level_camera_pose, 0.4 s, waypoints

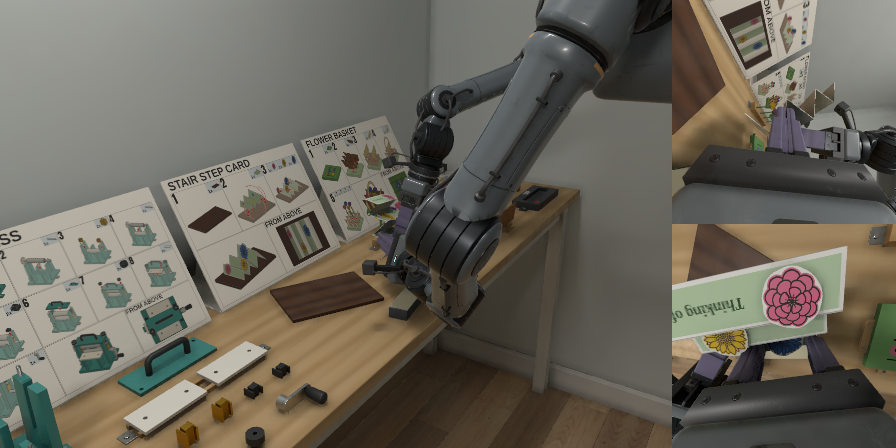R 139 472 1200, -29 95 -7, 41 19 89, 57. L 91 464 1132, -31 -2 95, 29 -95 7, 0. Base. Camera 1396, -1 35 94, 100 3 0
R535618550471595493541519589057 L523616533469498595529405507000 B500500500

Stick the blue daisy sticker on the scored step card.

R535617551471595493541519589057
